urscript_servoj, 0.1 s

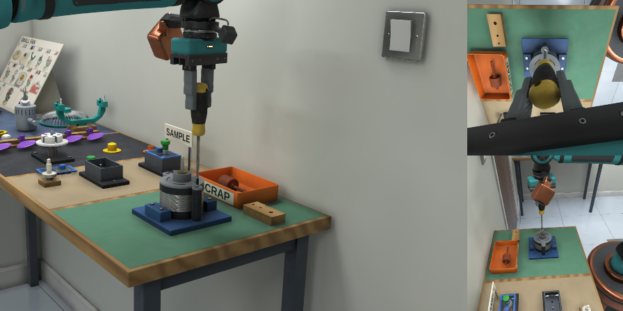R joints 14 1 84 0 95 -98, 647 -152 252, 0 0 -100, -99 10 0, 33. Camera -278 -803 442, 83 51 -25, 53 -85 4
servoj([0.2434, 0.0099, 1.4647, -0.0083, 1.6558, -1.7143])
rq_move(178)

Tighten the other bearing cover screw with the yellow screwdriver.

servoj([0.2438, 0.0104, 1.4665, -0.0112, 1.6496, -1.0953])
rq_move(201)
